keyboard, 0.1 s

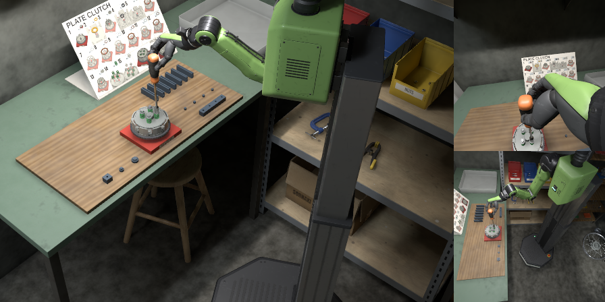R -181 1156 1610, -54 80 -27, -46 0 89, 25, tips 15 26 124, 24 66 125, 5 66 124, -10 43 56. Base. Camera 2317, 3 69 73, 100 -4 0

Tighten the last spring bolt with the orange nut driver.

> x15 thumb -2 -8 5 index 0 4 1 middle 0 3 1
